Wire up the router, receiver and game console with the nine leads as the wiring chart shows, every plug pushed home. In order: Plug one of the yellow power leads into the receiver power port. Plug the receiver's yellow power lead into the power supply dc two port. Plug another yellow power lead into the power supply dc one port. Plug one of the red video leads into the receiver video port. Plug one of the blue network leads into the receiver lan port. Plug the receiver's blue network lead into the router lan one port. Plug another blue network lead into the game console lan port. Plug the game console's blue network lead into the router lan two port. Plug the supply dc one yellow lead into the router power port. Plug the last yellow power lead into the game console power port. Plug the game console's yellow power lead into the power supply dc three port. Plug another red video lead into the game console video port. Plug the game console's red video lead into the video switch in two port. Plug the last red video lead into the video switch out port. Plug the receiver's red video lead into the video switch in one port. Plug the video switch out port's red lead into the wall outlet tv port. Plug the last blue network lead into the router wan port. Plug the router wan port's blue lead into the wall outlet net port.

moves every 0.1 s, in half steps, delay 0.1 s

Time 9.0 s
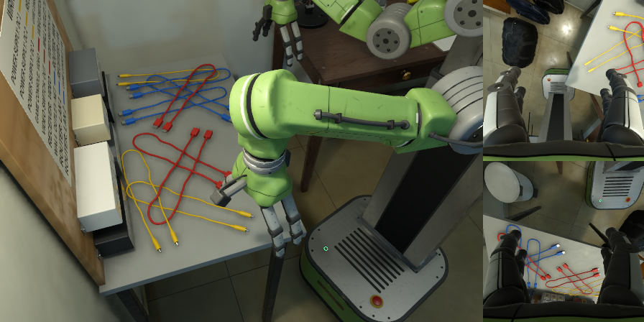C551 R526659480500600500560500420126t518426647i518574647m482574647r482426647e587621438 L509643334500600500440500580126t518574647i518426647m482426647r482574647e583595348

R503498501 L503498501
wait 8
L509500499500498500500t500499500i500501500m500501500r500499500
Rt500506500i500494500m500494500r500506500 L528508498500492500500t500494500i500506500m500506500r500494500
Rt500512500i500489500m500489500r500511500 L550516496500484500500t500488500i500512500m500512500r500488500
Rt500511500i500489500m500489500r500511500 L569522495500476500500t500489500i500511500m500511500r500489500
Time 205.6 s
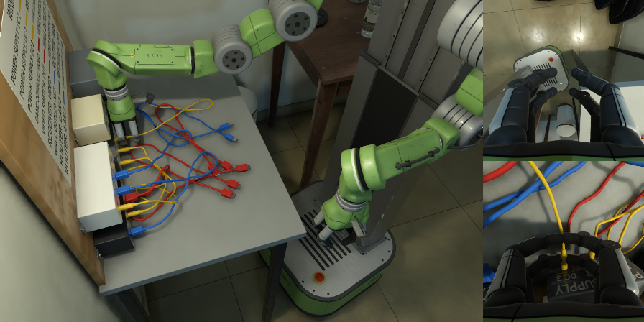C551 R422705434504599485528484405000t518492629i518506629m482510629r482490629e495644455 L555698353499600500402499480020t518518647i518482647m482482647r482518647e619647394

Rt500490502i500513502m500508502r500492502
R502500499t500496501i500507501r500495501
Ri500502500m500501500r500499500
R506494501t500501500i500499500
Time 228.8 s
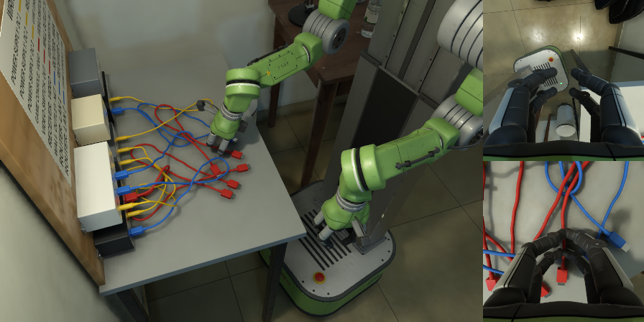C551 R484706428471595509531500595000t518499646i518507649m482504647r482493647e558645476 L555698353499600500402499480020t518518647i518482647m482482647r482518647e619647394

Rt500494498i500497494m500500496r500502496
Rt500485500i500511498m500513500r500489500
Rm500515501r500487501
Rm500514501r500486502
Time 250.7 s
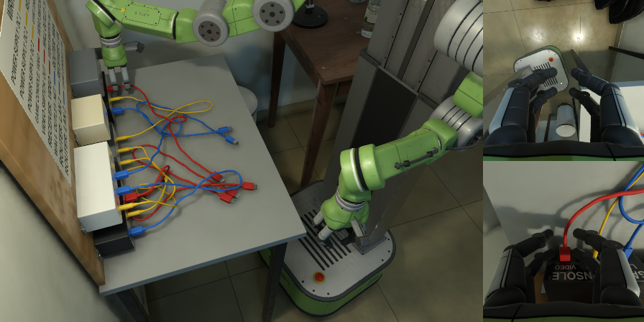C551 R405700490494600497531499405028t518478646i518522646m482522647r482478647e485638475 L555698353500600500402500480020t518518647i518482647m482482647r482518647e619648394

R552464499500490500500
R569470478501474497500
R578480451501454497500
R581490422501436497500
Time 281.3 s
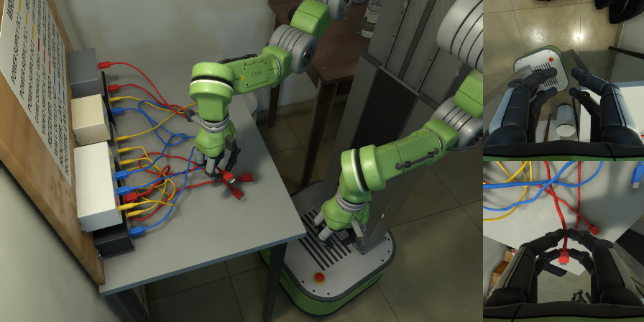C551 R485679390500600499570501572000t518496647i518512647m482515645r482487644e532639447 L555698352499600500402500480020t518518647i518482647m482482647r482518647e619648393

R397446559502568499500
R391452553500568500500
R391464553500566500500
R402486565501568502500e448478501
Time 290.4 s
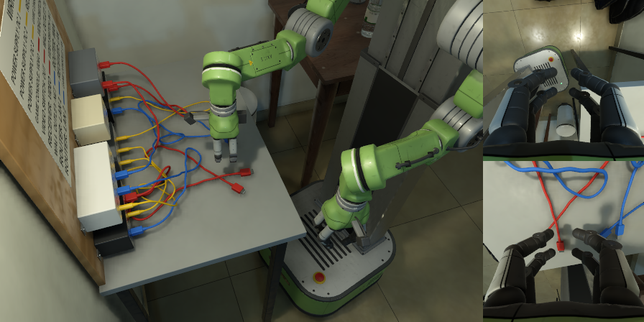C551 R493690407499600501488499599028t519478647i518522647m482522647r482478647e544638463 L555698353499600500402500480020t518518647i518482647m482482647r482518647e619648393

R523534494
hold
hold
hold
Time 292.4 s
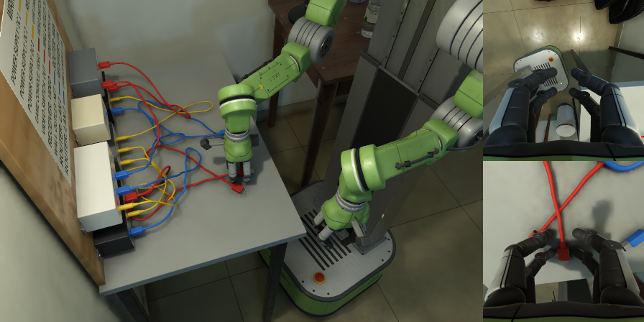C551 R499707406500600500486500599028t519478647i518522647m482522647r482478647e547645466 L555698353499600500402499480020t518518647i518482647m482482647r482518647e619648393

hold
hold
Rt500504500i500496500m500496500r500504500
Rt500505500i500495500m500495500r500505500
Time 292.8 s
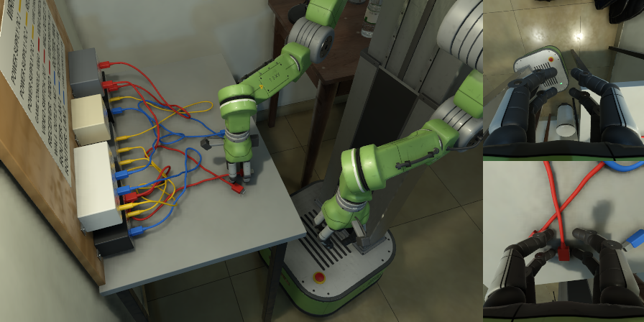C551 R499707406500600500486500599026t519479647i518521647m482522647r482479647e547645466 L555698353499600500402499480020t518518647i518482647m482482647r482518647e619648393

Rt500505500i500495500
Rt500505500i500495500m500495500r500505500
Rt500505500i500495500m500495500r500505500
Rt500505500i500495500m500495500r500505500
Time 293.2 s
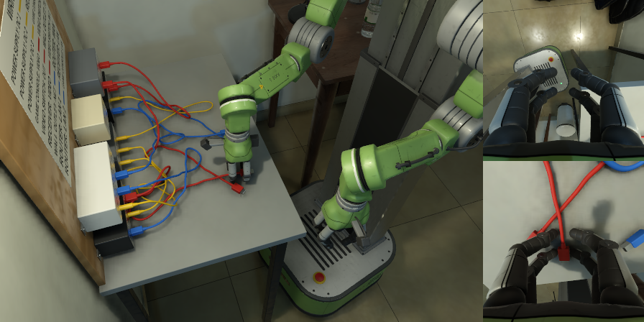C551 R499707406500600500486500599015t519485647i518516647m482518647r482482647e547645466 L555698353499600500402499480020t518518647i518482647m482482647r482518647e619648393

Rt500505500i500495500m500499500r500501500
Rt500505500i500495500
Rt500505500i500495500
R501506502t500506500i500495500
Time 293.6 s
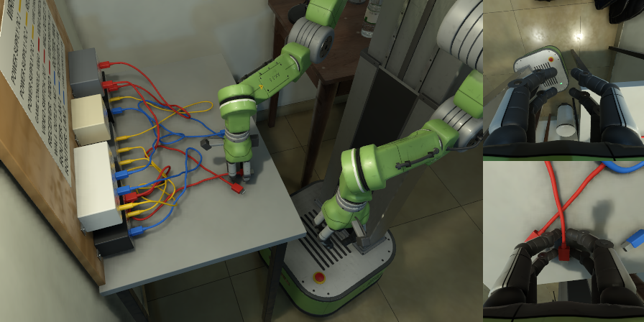C551 R499707406500600500486500599004t519491647i518511647m482517647r482483647e547645466 L555698353499600500402499480020t518518647i518482647m482482647r482518647e619648393

Rt500506500i500494500
Rt500507499i500493499
Rt500504498i500496498r500501499
Rt500522488i500470483m500472487r500528487
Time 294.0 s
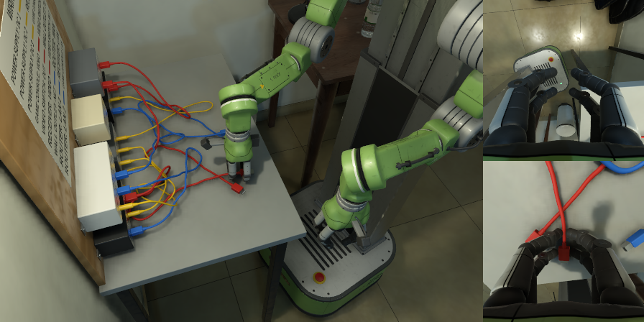C551 R499707406499600500486500599003t519492649i518511648m482518647r482483647e547645466 L555698353499600500402499480020t518518647i518482647m482482647r482518647e619648393

Rt500537474i500452461m500452467r500547467
Rt500544462i500444443m500445450r500554451
R501504502r500553452
R501498502t500543463i500444444r500552453
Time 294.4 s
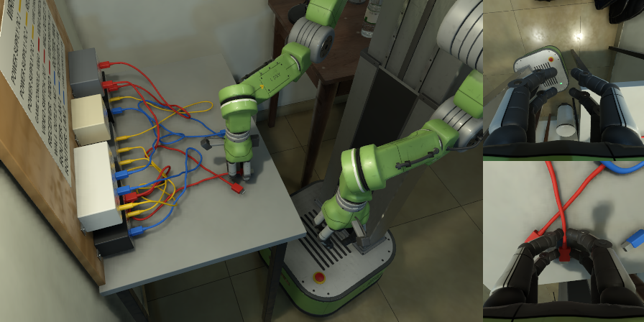C551 R499707406499600500486500599001t519494647i518511647m482516646r482487645e547645466 L555698353499600500402499480020t518518647i518482647m482482647r482518647e619648393

R501484502m500445451
R500462500
R500446500
R501452502
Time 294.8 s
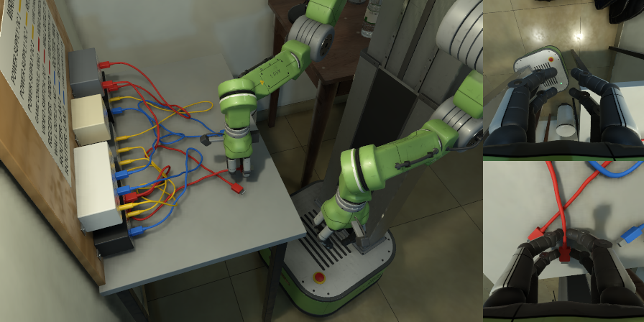C551 R499702406499600500486500599001t519494647i518511647m482516646r482487645e547644466 L555698353500600500402500480020t518518647i518482647m482482647r482518647e619648393

R501464502
R500482500
hold
R500500500
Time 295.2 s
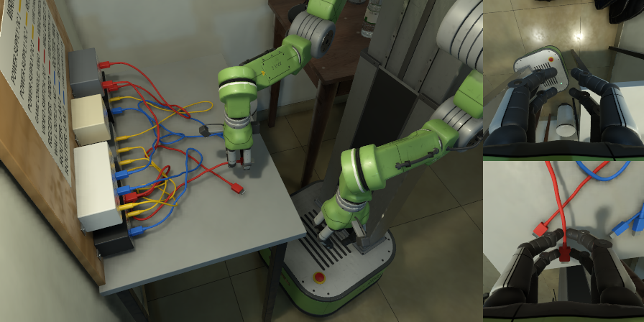C551 R499696406500600500486500599001t519494647i518511647m482516646r482487645e546641466 L555698353499600500402500480020t518518647i518482647m482482647r482518647e619648393

hold
R498496501500502500500
R488484503500508500500
R473466506500518500500
R446446509500532500500e477490472
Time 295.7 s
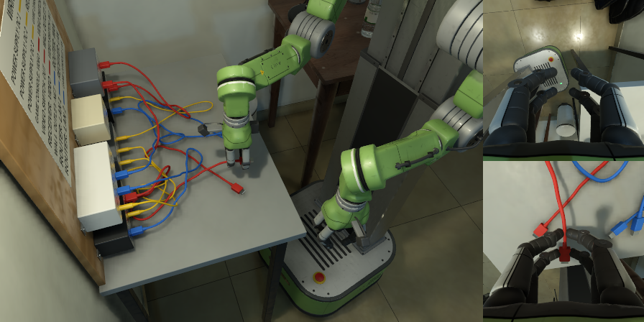C551 R497694406500600500488500599001t519494647i518511647m482516646r482487645e546641465 L555698353499600500402500480020t518518647i518482647m482482647r482518647e619648393

R423430510500544500500e458490458
R407426509500550500500e444482451
R398430505500550500500e430476448
R389436499500548500500
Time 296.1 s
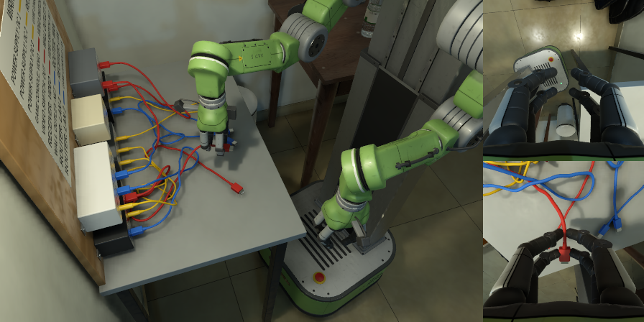C551 R482681408500600500518500598001t519494647i518511647m482516646r482487645e538638457 L555698353499600500402499480020t518518647i518482647m482482647r482518647e619648393

R386444499501550502500
R392462511501556502500
R400480530501564502500
R417494563499578503500e453490505
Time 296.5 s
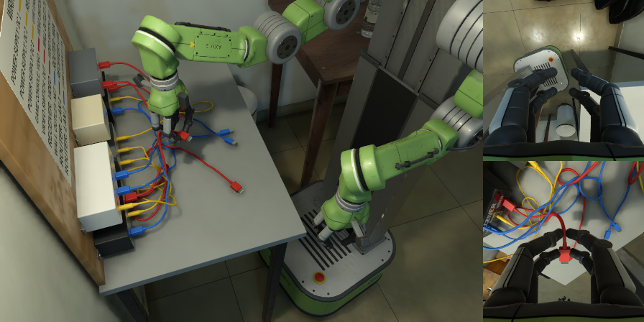C551 R455669410501600500560500580001t519494647i518511647m482516646r482487645e516630447 L555698352499600500402500480020t518518647i518482647m482482647r482518647e619648393

R435504591499590503500e473494525
R445500609499598503500e481498532
R447492612501600502500
R448484606501600502500
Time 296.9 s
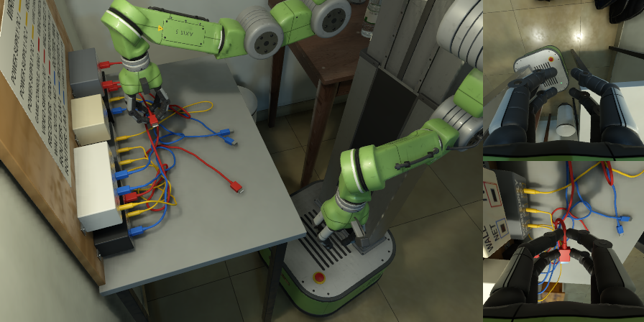C551 R442669426500600499594500533001t519494647i518511647m482516646r482487645e511629451 L555698353500600500402500480020t518518647i518482647m482482647r482518647e619648394

R454482600501602502500
R463486596503602501500
R474492594503602501500
R477496592501600502500
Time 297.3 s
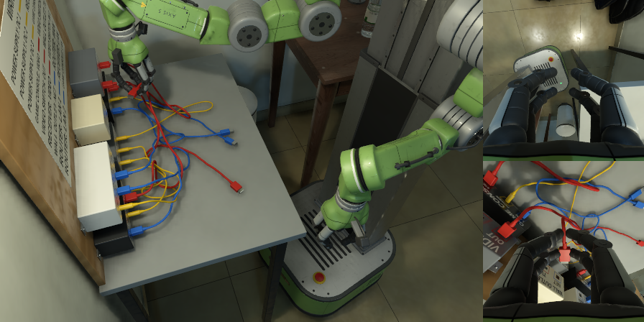C551 R431666451500600500586500450001t519494647i518511647m482516646r482487645e502629459 L555698353500600500402500480020t518518647i518482647m482482647r482518647e619648394

R477500588501592502500
R465512581503576501500
R455524566503554501500
R452532539501530502500
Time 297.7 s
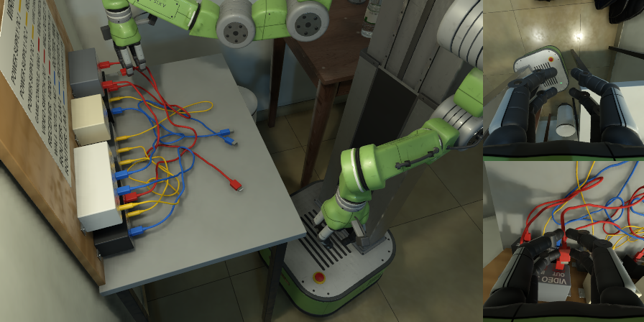C551 R425667468500600500544500410001t519494647i518511647m482516646r482487645e497632465 L555698353499600500402499480020t518518647i518482647m482482647r482518647e619648394

R455532515501512502500
R467522500
R481510493
Ri500444445
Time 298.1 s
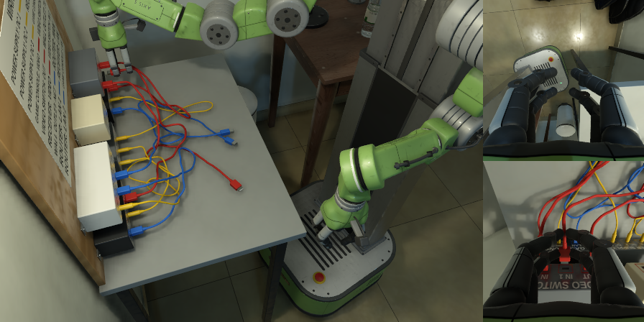C551 R415674474500600501530501405001t519494647i518511647m482516646r482487645e488635467 L554698353500600500402500480020t518518647i518482647m482482647r482518647e619648394

R502498496
hold
R502500499
hold
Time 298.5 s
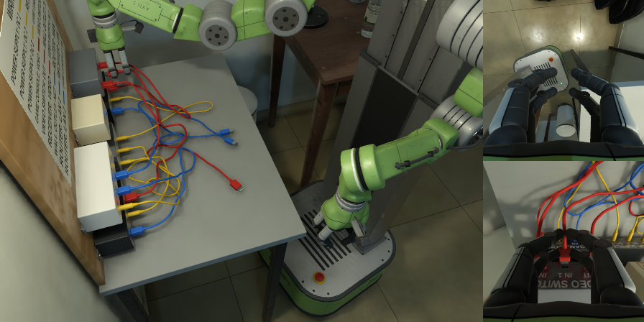C551 R414674473499600501531501405001t519494647i518511647m482516646r482487645e488635467 L555698353500600500402500480020t518518647i518482647m482482647r482518647e619648394

R502498499
R502496499
R499498498
R496498498
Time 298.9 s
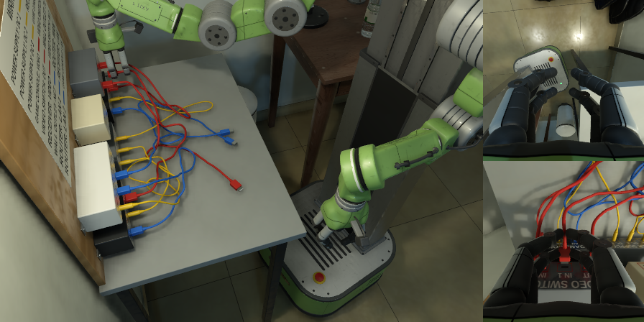C551 R414674473499600501531501405001t519494647i518511647m482516646r482487645e488635467 L555698353500600500402500480020t518518647i518482647m482482647r482518647e619648394

R491498497499500498500
R489498495
R489498495
R491498497
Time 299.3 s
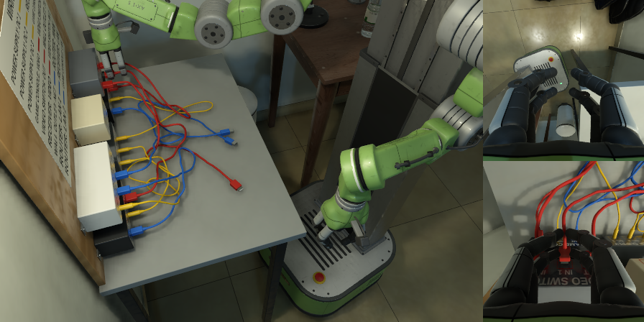C551 R411674472500600500531500405001t519494647i518511647m482516646r482487645e485634467 L555698353500600500402500480020t518518647i518482647m482482647r482518647e619648394

R493498497
R493498497
hold
hold
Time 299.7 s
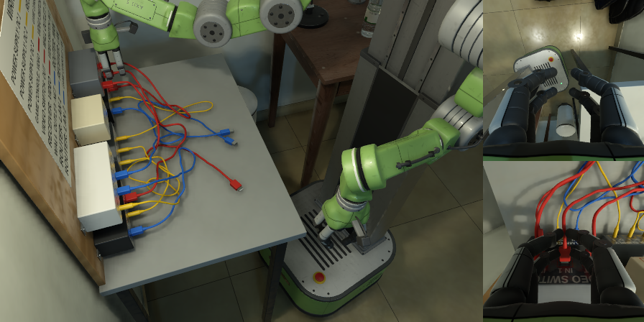C551 R411674472500600500531500405001t519494647i518511647m482516646r482488645e484633467 L555698353499600500402499480020t518518647i518482647m482482647r482518647e619648393

R492498496
R489498495
R484500494
R481498493
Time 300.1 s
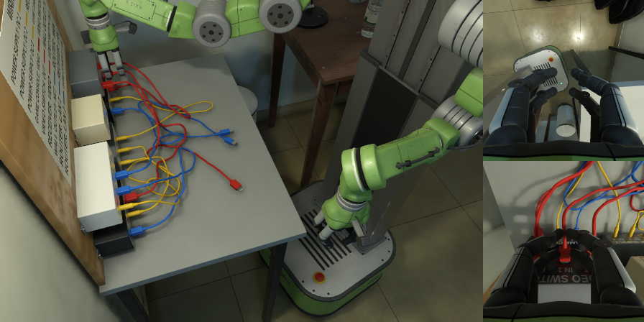C551 R410674472501600500531500405001t519494647i518510647m482516646r482488645e484633467 L555698353499600500402499480020t518518647i518482647m482482647r482518647e619648394

R479498494
Rr500551454
R489500495
R493500497
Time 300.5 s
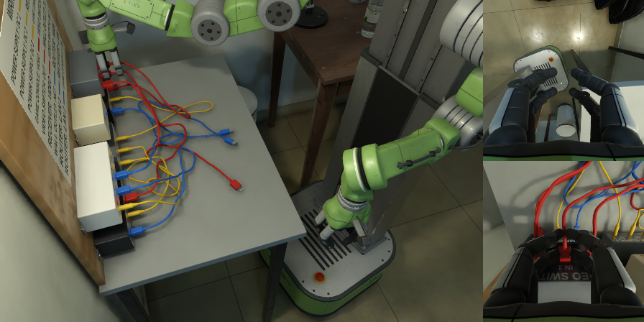C551 R409674472501600500531500405001t519494647i518511647m482516646r482488645e482632467 L556698353499600500402499480020t518518647i518482647m482482647r482518647e619648394

R499500498
R502500499
hold
hold
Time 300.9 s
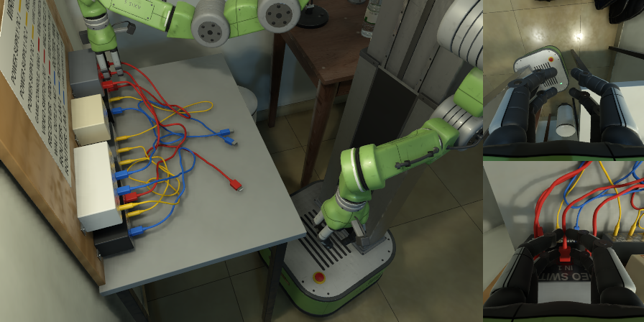C551 R409674472500600500531500405001t519494647i518510647m482516646r482488645e483632467 L555698353499600500402500480020t518518647i518482647m482482647r482518647e619648394

hold
Rt500539469i500448453m500448458r500548460
Rt500520486i500467478m500465480r500531482
Rt500495498i500498497m500494497r500503499
Rt500485500i500512500m500505500r500491502
R500500500t500485500i500515501m500506500r500490501
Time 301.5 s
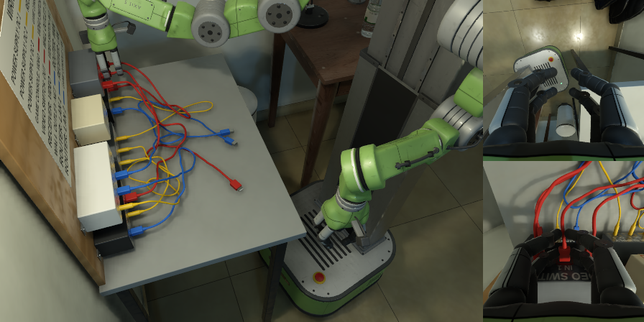C551 R409674471500600500531500405004t518490646i518510645m482517646r482485646e483632466 L555698353499600500402500480020t518518647i518482647m482482647r482518647e619648393

Rt500488501i500514501m500506500r500491501
Rt500497500i500505500r500495500
Ri500500501m500501500r500495501
R506494501i500498500m500501501r500495501
